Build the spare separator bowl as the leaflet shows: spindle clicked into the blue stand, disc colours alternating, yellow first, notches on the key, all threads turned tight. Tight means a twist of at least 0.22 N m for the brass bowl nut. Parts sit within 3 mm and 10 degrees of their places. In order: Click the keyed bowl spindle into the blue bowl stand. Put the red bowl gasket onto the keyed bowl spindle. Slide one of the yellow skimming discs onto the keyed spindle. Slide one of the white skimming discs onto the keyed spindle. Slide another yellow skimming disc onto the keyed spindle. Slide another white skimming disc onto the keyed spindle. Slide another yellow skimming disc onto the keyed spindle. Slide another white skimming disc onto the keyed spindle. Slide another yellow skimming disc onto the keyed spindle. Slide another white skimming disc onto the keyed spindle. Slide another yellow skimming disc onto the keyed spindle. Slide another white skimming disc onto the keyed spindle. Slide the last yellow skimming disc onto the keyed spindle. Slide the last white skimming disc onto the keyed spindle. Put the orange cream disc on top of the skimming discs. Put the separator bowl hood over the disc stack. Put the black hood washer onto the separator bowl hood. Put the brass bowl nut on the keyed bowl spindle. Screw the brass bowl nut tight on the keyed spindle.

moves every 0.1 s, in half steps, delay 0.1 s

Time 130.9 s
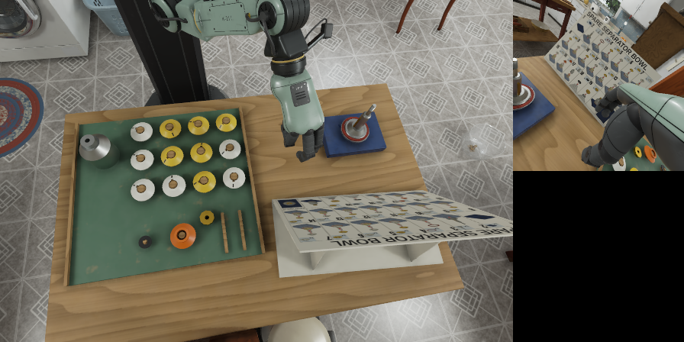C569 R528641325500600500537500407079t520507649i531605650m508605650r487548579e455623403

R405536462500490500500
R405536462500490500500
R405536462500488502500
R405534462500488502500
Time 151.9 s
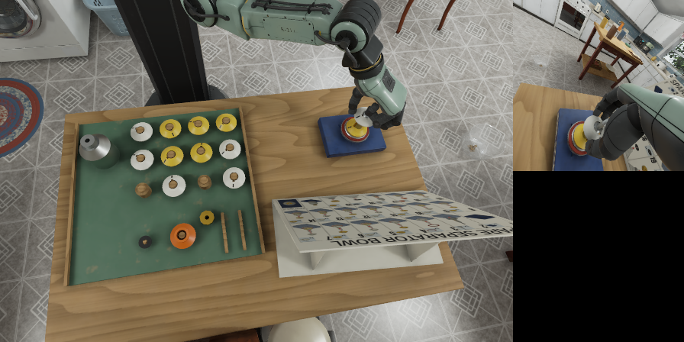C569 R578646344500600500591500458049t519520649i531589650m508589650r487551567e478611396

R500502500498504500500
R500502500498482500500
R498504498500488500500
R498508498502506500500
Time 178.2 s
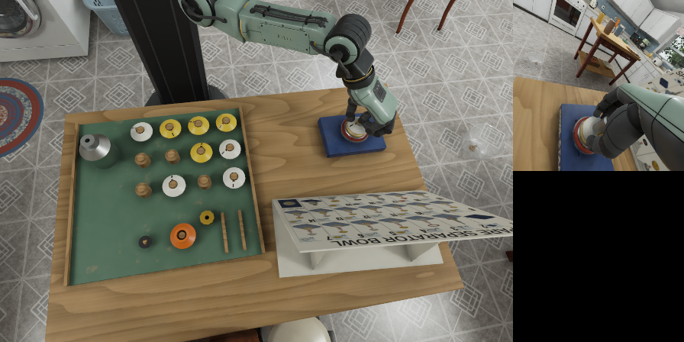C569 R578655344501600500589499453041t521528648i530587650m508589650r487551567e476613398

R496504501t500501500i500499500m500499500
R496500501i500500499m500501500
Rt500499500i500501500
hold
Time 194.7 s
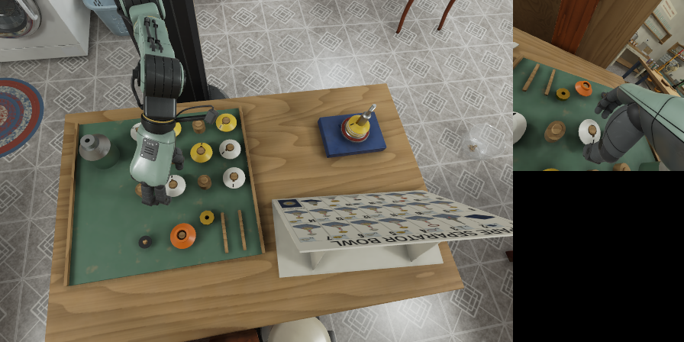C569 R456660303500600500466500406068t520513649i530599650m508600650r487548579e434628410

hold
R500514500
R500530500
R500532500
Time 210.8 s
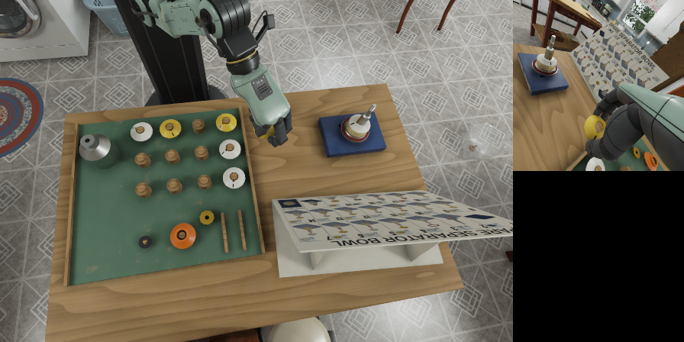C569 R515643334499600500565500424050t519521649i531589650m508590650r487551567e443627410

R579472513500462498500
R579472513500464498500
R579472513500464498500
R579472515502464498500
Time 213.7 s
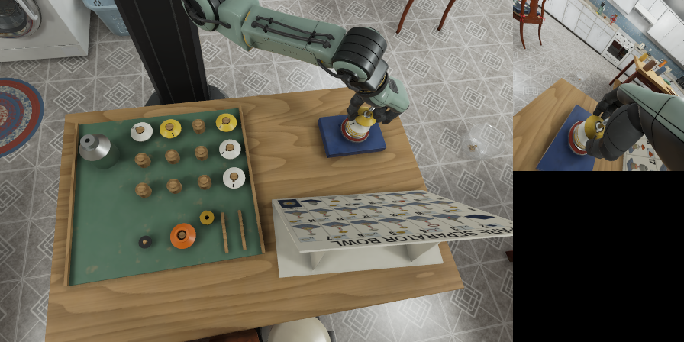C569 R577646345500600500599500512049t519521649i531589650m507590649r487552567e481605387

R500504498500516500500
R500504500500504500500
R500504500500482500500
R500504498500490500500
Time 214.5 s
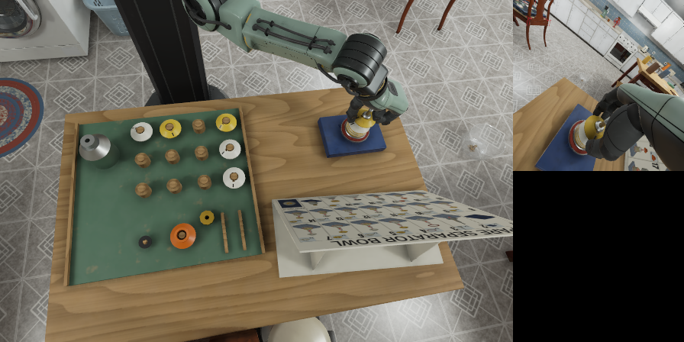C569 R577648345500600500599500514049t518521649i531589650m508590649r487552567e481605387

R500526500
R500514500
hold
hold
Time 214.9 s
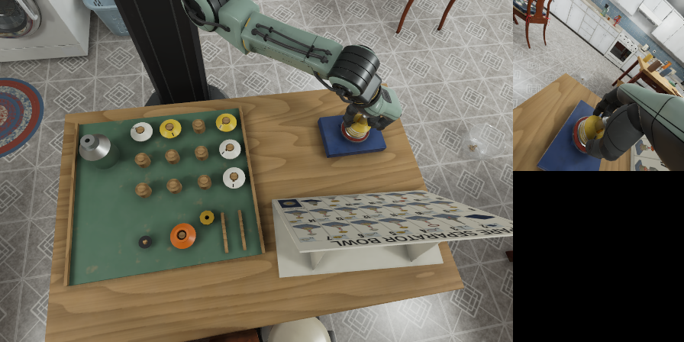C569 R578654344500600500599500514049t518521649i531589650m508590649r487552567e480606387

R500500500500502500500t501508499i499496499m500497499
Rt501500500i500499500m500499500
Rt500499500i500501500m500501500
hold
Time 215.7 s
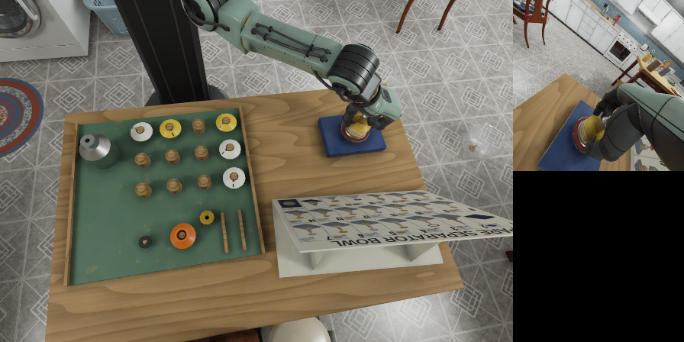C569 R577653345500600500599500513054t518519649i531591650m508592650r487552567e480606387

R500416500t501495500i499507500r500499506
R498410500m500503500r500499506
R492422499500502500500r500499506
R483442495500506500500r500498505
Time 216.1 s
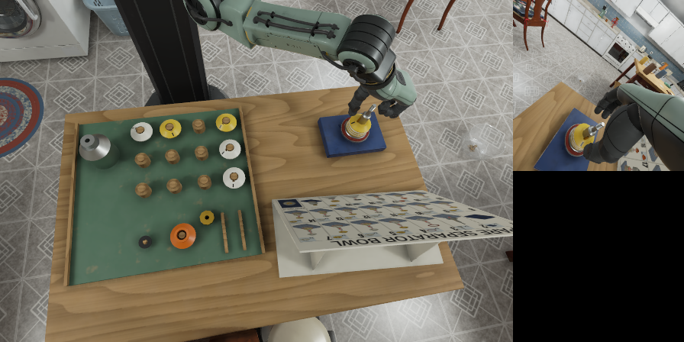C569 R577637345500600500599500513067t519513649i531599650m508599650r487551573e482604386

R461466492502516502500r500498505
R439486488502526502500
R425506488500532500500
R417516487500536500500
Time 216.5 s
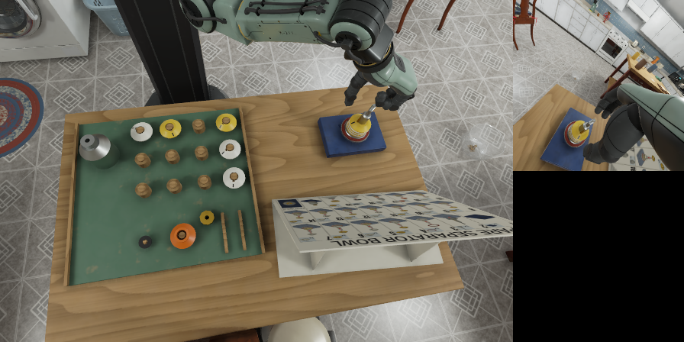C569 R569628343500600500600500501067t519513649i531599650m508599650r487548579e478607387

R415528484502538502500
R417536485502538502500
R417540485500536502500
R417538485500536502500
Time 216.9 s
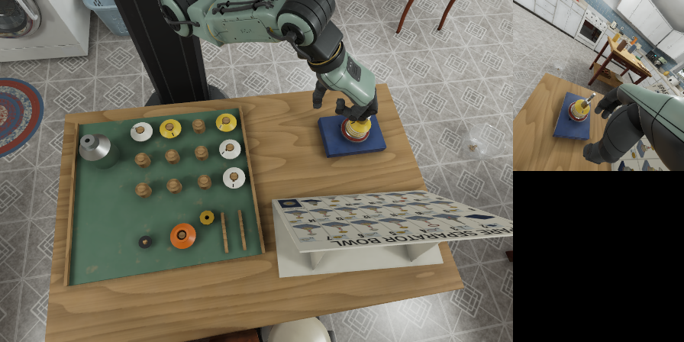C569 R551633340501600500596499473067t519513649i531599650m508599650r487548580e464617394

R417538485500538502500
R417540485500538502500
R417540485500538502500
R419538485500538502500
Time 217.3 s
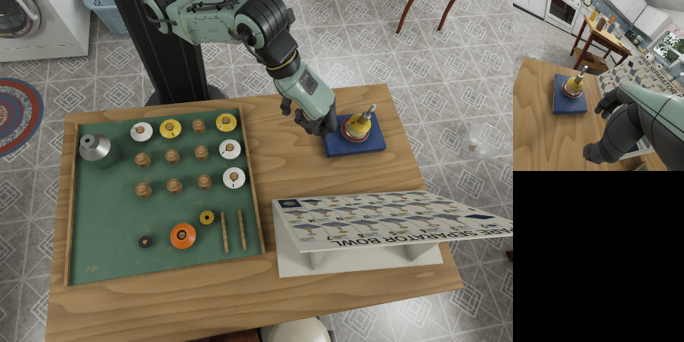C569 R535640337501600500587499451067t519513649i531599650m508599650r487548580e451624403

R419538485500538502500
R419538485500536502500
R419540485500536502500
R419538485500538502500
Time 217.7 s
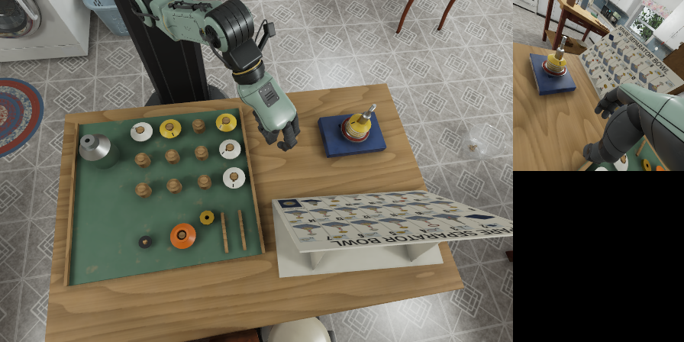C569 R515650333500600500567500425067t519513649i531599650m508599650r487548580e441628412

R419538485500538502500
R423536486498536502500
R439530488498528500500
R455522493500520500500
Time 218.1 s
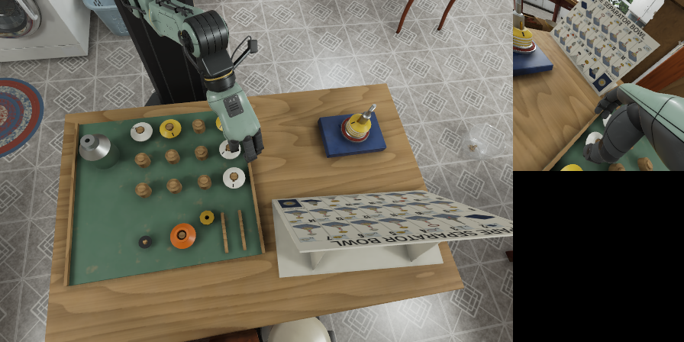C569 R497658330500600500543500410067t519513649i531599650m508599650r487548580e433629421

R474512496500512502500
hold
hold
hold
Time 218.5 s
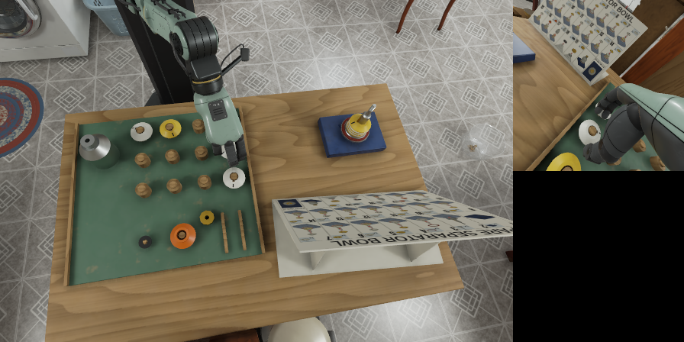C569 R491660329501600500534500406067t519513649i531599650m508599650r487548580e430630424

hold
R500516500
R500530502500498500500
R500532502
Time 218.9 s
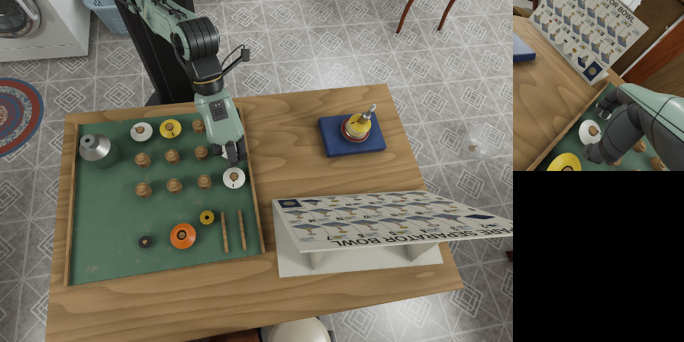C569 R491662329500600500534500406067t519513649i531599650m508599650r487548580e430630424

R498526502
hold
R500504500
Rm501500500
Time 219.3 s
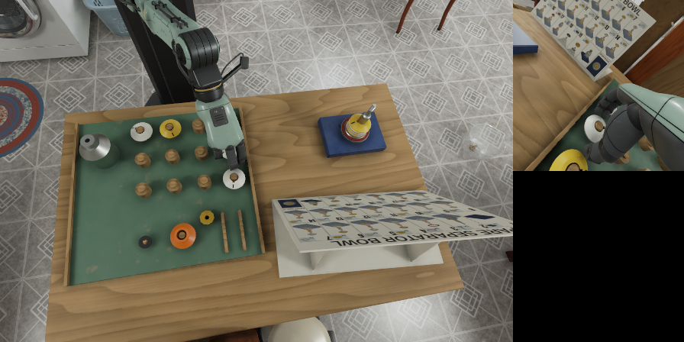C569 R491667330500600500535500406067t519513649i531599650m508599650r487548580e429630426

hold
hold
Rt500502500i500498500m500499500
Rt500505500i500495500m500495500
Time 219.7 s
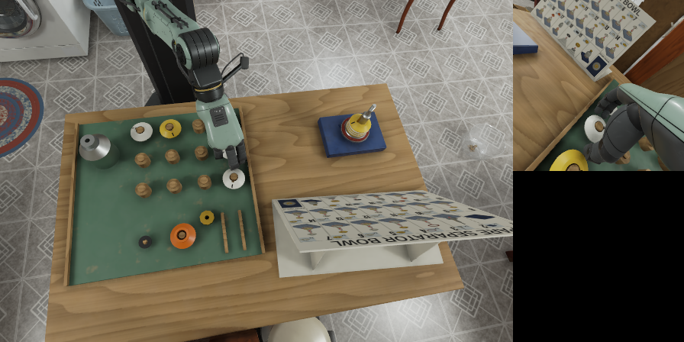C569 R491667329500600500535500406067t519513649i531599650m508599650r487548580e429630426

R500498498t500509500i500491500m500492500
Rt500510500i500495500m500494500
Rt500504500i500495500m500495500
Rt500499500i500499500m499500500
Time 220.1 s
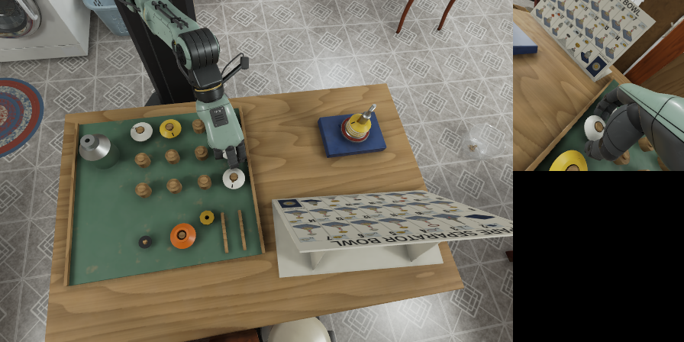C569 R491667329500600500535500406053t519520649i531592650m508592650r487548580e429630425

Rt500504499i500497499m500497499r500500499
Rt501511498i500495499m500495499r500500496
Rt501515497i500494499m500493498
Rt501514498r500500496
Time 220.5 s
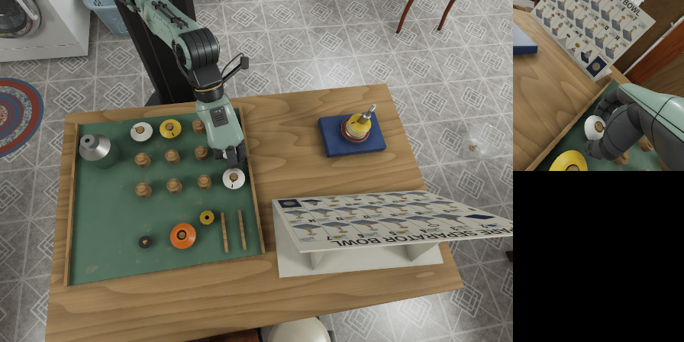C569 R491667329500600500535500406052t519520649i531590650m508591649r487548579e429630425

Rt501514498i499492499m500492498r500500497
Rt501514498r500500497
Rr500500497
Rr500501497
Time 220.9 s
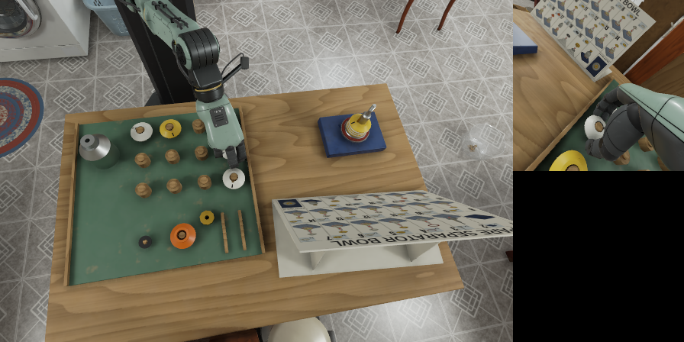C569 R491667329500600500535500406049t520522648i531590649m508591649r487548574e429630425

R500496500
R500488500r500501497
R502468500
R506450501
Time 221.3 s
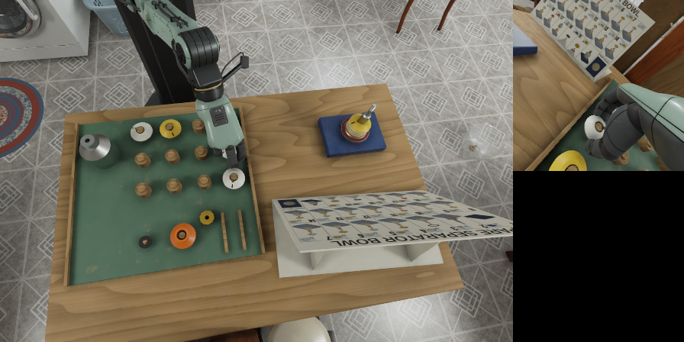C569 R491666329500600500535500406049t520522648i531590649m508591649r487549571e429630425

R524450504500504500500r500501498
R543458509500508500500
R569460513502512500500
R589458516502514500500r500502499
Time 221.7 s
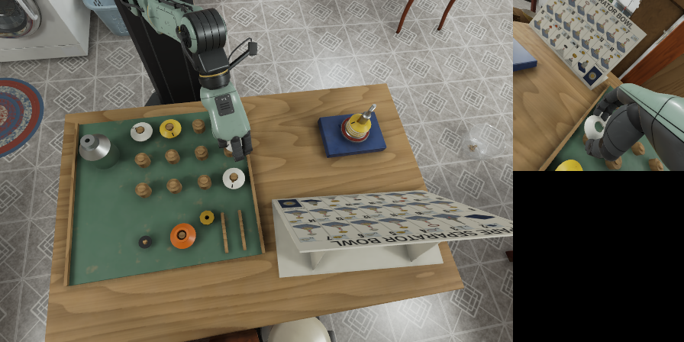C569 R496656330500600499532499405049t520522648i531590649m508591649r487550568e433629421

R596458518500516502500
R598458518500516500500
R600456518500516500500
R600456518502516500500
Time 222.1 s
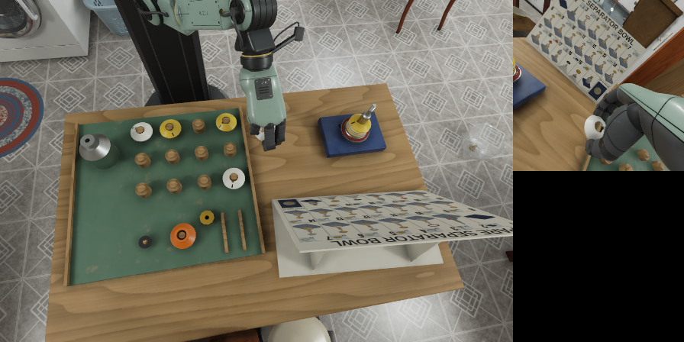C569 R514648333500600499522500402049t520522648i531590649m508591649r487552567e446627412

R600454518502516500500
R600456518500516498500
R602456518500516498500
R600456518500516500500
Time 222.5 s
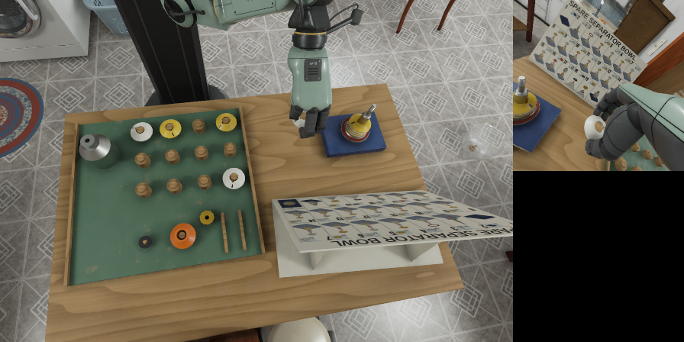C569 R536638337500600500509500400049t520522648i531589649m508591649r487552567e466620405

R602460518500516500500
R602468518500516500500
R596480518500516498500
R589492516500514498500
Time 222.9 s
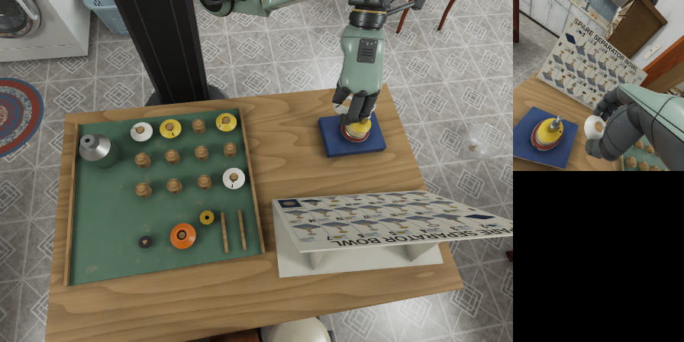C569 R561629342499600500494500400049t520522648i531589649m508591649r487552567e487607402

R567510513500510498500
R545526507500506498500
R522546503
R506558501
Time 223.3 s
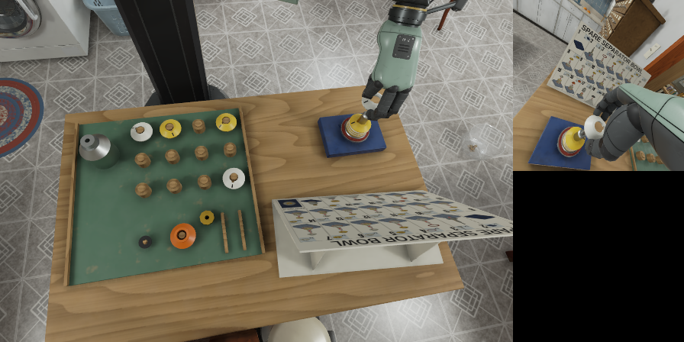C569 R577630344499600501486500401049t520522648i531589649m508591649r487552567e499597402

R500558500
R498548500
R498528500
R498510500
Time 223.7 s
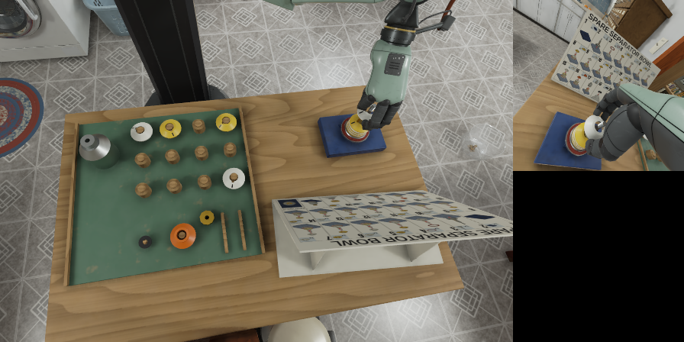C569 R578642344500600501486501401049t520522648i531589649m508591649r487552567e498598403

hold
hold
hold
R502506500498494500500
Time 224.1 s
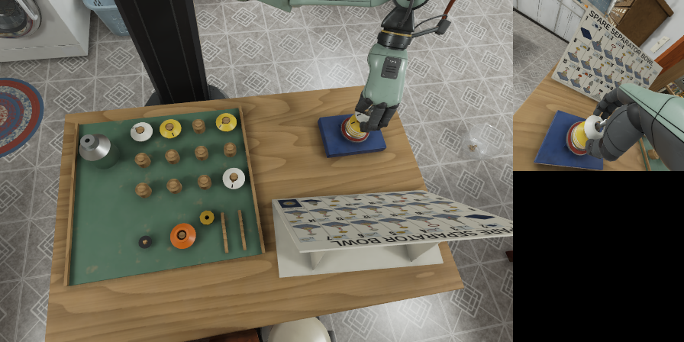C569 R578643344500600501486501401049t520522648i531589649m508591649r487552567e497599403

R502510500498490500500
R500508502500506500500
R498506500500520500500
R500504500500504500500
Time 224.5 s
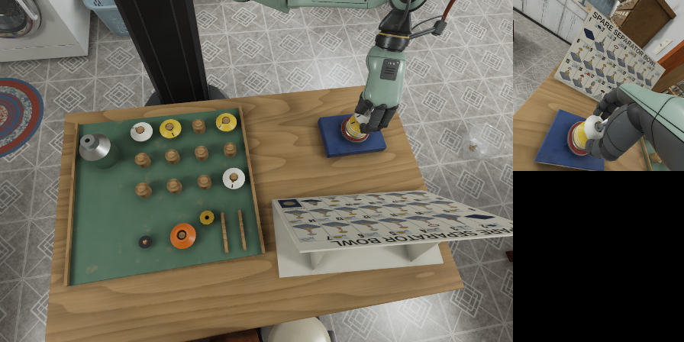C569 R578645345500600500487500401049t520522648i531589649m508591649r487552567e497599403

R500502500500484500500
R498502500500496500500
R498504500500516500500
R500504500500504500500
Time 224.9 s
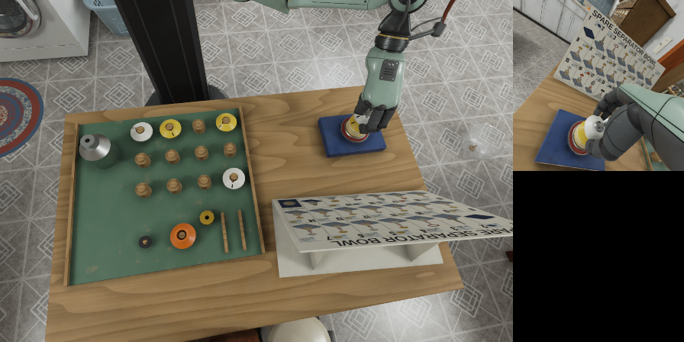C569 R578646344500600500487500401049t520522648i531589649m508591649r487552567e497599403

R500502500500482500500
R498502500500488500500
R498504500500506500500
R500516500500510500500
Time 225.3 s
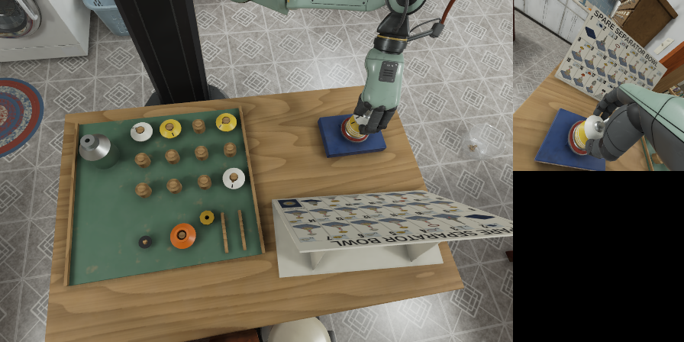C569 R578646344500600500489500401049t520521648i531589649m508591649r487552567e496600403

R502528500
R500528500
R500520500
hold
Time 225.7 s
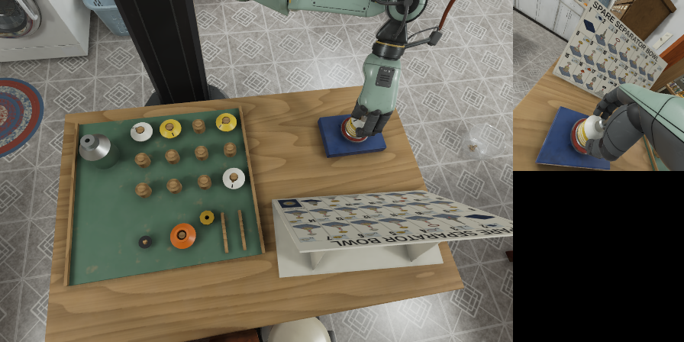C569 R578651344500600500485500401049t520521648i531589649m508591649r487552567e497599403

R500502502
hold
hold
Rt502511498i499495499m499494499
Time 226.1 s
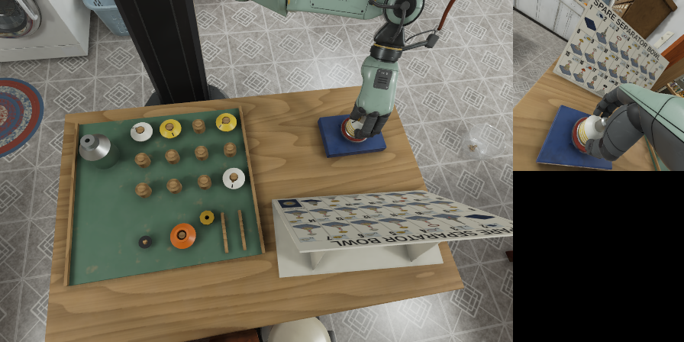C569 R578653345500600500485500401049t519522648i531589649m508591649r487552567e497599403

Rt501504500i500498500m500498500
Rt500499500i500501500m500501500
hold
Rt500499500i500501500m500501500
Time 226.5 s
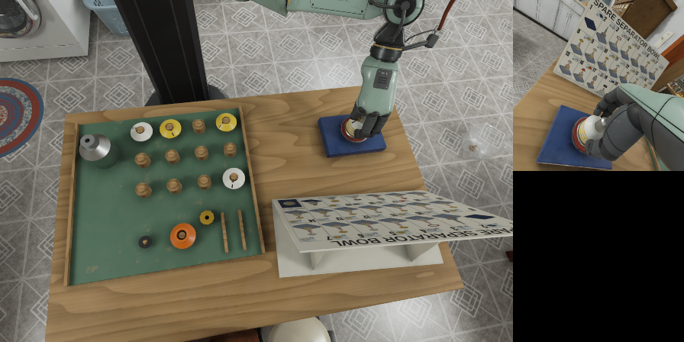C569 R578653345500600500485500401051t520521649i531590650m508591650r487552567e497599404

R500494500i500501500m500501500
R500468500t500497500i500503500m500503500
R500440500t500493500i500507500m500507500r500498504
R500420500r500498506
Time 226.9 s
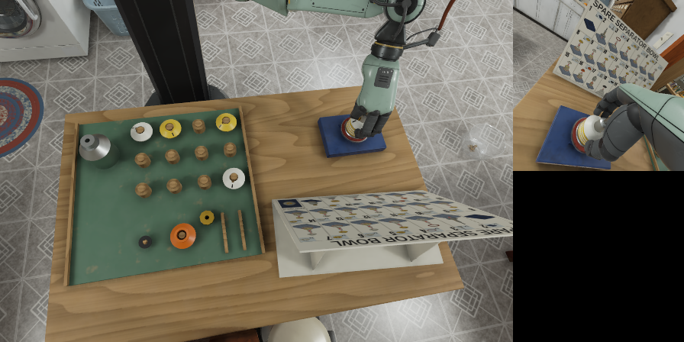C569 R578650345500600500485500401055t520519649i531592650m508593649r487552567e497599404

R498414500m500504500r500499506
R490424498t500499500r500499507
R478446498500498502500r500499506
R457470501502494502500r500498505
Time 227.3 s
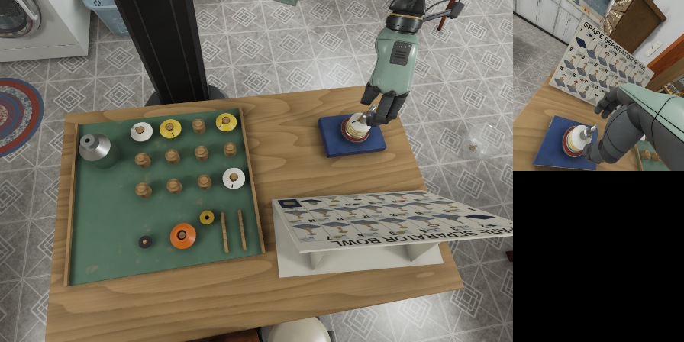C569 R577632345501600500485500401067t520513649i531598650m508599649r487550574e499598403

R437490504502492500500r500499503
R415508502500492500500
R400522502500490502500r500500501
R398534504500488502500
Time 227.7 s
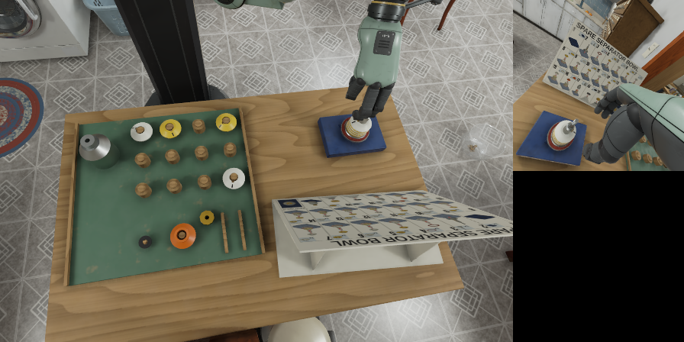C569 R564629345501600500490500400067t520513648i531598650m508599649r487548579e489607404

R400542504500488502500
R400546506502490502500
R400544504502490500500
R400544504500488500500
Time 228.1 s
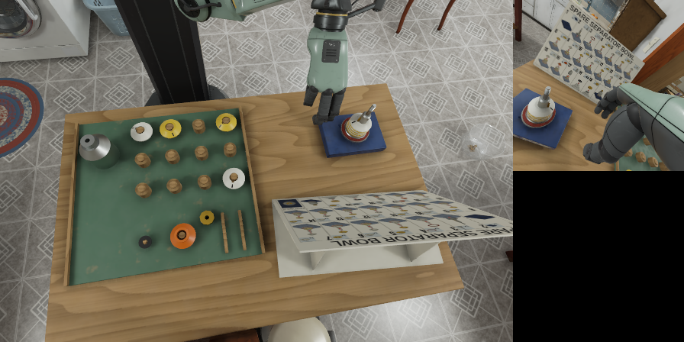C569 R542637347500600500499500400067t520513649i531598650m508599649r487548580e468620409

R398544504500488502500
R400544506500490502500
R402542506500490500500
R400542504500488500500
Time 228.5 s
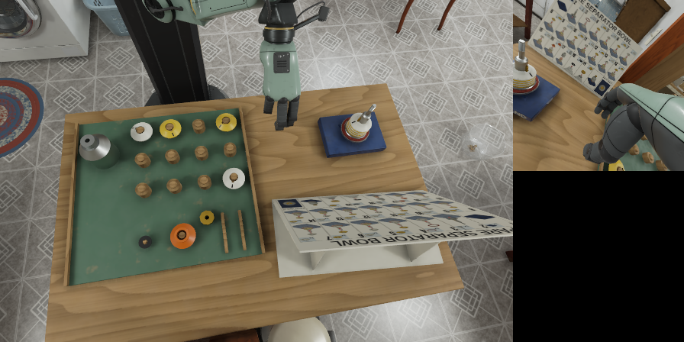C569 R520647348500600500508500400067t520513649i531598650m508599649r487548580e446628417

R400544504500488502500
R408540505500490502500
R416536505500492500500
R435530504500492500500
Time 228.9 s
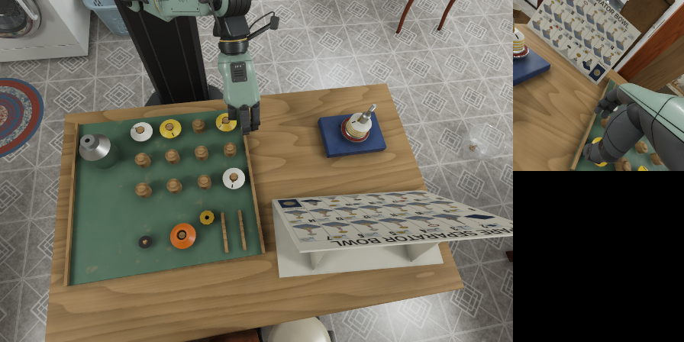C569 R501655349500600500517500401067t520513649i531598650m508599649r487548580e427630428

R453522503
R476510500500498502500
hold
hold
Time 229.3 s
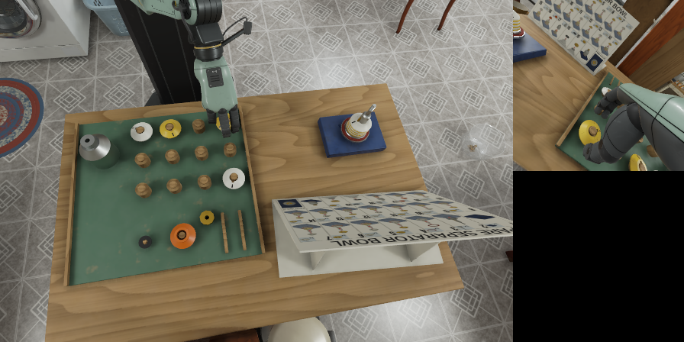C569 R488660350500600500521500402067t520513649i531598650m508599649r487548580e419629436

hold
R500500502
hold
hold
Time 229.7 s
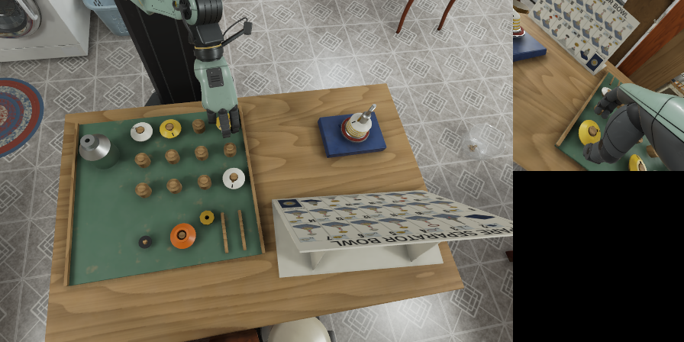C569 R488661350500600500522500402067t520513649i531598650m508599649r487548580e419629436

hold
R500516500500502500500
R498530502
R497532504500502500500
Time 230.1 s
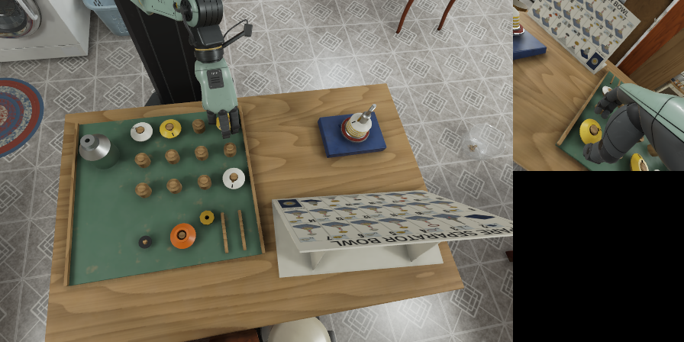C569 R488663350499600500521500402067t520513649i531598650m508599649r487548580e419629437

R500524502
R500512500
R500504500
hold
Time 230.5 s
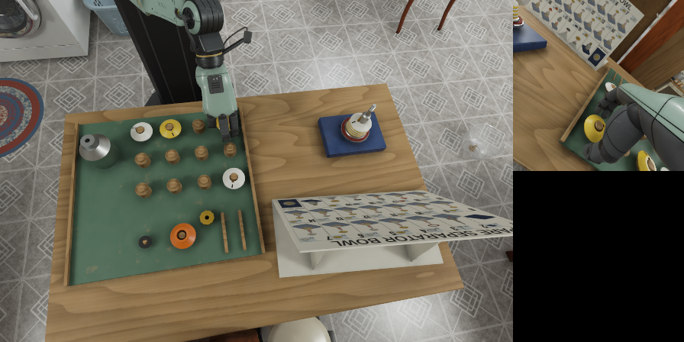C569 R487667350499600500520500402067t520513649i531598650m508599649r487548580e418629438

R500500500
Rt500502500i500498500m500499500
Rt500506500i500494500m500495500
Rt500509500i500491500m500492500
Rt500505500i500495500m500490500
Rt500504500i500495500m500495500
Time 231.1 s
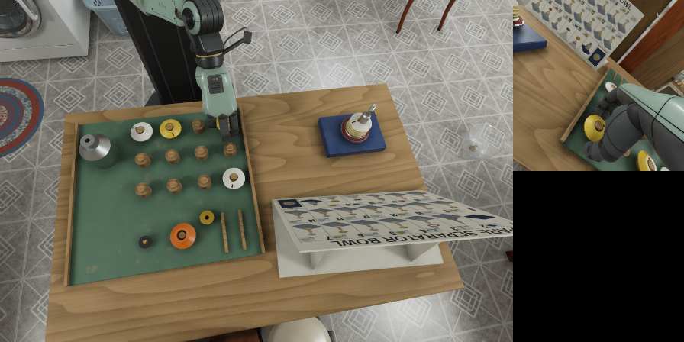C569 R487667350500600500520500402057t520518649i531593650m508595650r487548580e417629438

Rt500499500i499500500m500501500
Rt500505500i499497500m500499500r500500499
Rt500511499i499495500m500495499r500500496
Rt501515498i499493499m500493498
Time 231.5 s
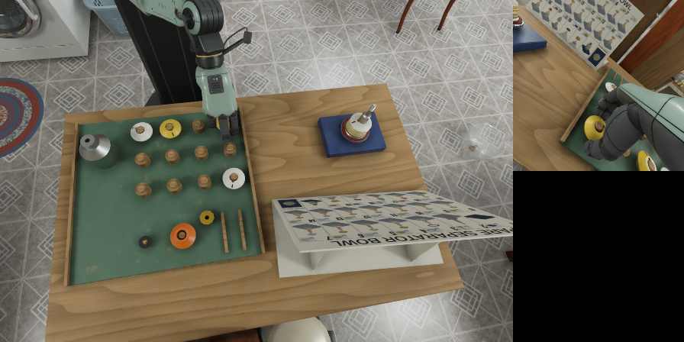C569 R488667350500600500520500402053t520520649i531591650m508593650r487548579e417629438

Rr500500496
Rt501515497i499491498m500491498r500500497
Rr500500497
Rt500515498i500491499r500500497
